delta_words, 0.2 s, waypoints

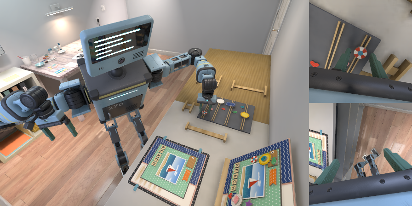R -453 573 504, 21 97 -13, -98 22 4, 110. L 283 779 850, 0 100 0, -96 0 29, 46. Base. Camera 819, -4 63 77, 100 7 0

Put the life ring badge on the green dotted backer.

R right 0 tipaway 0 L down 7 tipaway 0 B500500500
